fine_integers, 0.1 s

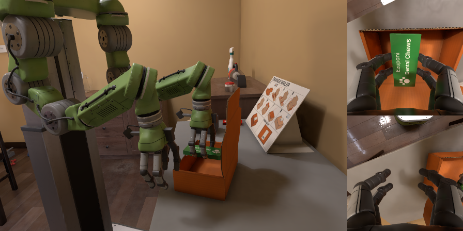R 455 -211 934, 11 10 -99, 5 99 10, 60, tips 19 -38 147, 18 38 146, -18 38 146, -18 -38 147. L 510 -3 912, 0 1 -100, 11 99 1, 48, tips 19 31 146, 18 -32 146, -18 -32 146, -18 32 146. Base. Camera 685 -691 1255, -36 89 -29, 93 35 -7
45496,-21112,93356,841,30308,1519,5992,1865,-3815,14686,1842,3777,14627,-1842,3784,14640,-1842,-3754,14677,50964,-279,91241,-1670,-31322,-184,4790,1874,3141,14563,1842,-3250,14587,-1842,-3223,14586,-1842,3173,14566,0,0,0

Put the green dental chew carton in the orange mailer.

45488,-21188,93338,838,30306,1527,5977,1864,-3851,14639,1842,3735,14667,-1842,3764,14655,-1842,-3724,14641,51452,-1993,91049,-851,-31436,-87,3299,1863,-320,13148,1842,1508,12240,-1842,1653,12213,-1842,-1604,12223,-1,8,-1
